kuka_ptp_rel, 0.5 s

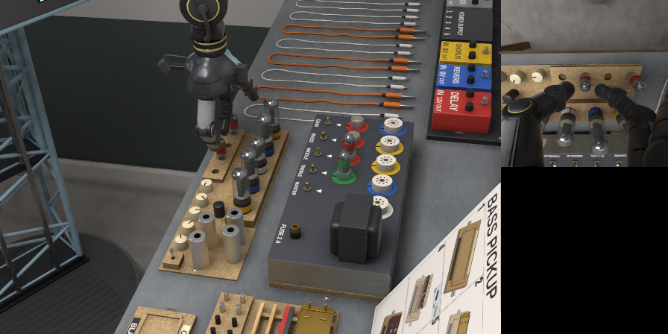R joints -18 41 10 121 -21 19 -74, 544 243 62, 0 0 -100, -49 87 0, 29, tips 0 -27 175, 30 122 159, 0 25 178, -30 124 157. Torso joints 666. Camera 1507 -495 867, -62 52 -59, 68 73 -7

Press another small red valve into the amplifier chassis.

PTP_REL {A1 -0.73, A2 1.84, A3 -0.83, A4 -0.45, A5 -0.57, A6 -1.46, A7 0.61}
GRIP(18.6)
SET_thumb({thumb_x 0.0, thumb_y 5.1, thumb_z 0.1})
SET_index({index_x 0.0, index_y -0.8, index_z 1.2})
SET_middle({middle_x 0.0, middle_y -6.7, middle_z 0.1})
SET_ring({ring_x 0.0, ring_y -1.0, ring_z 1.0})
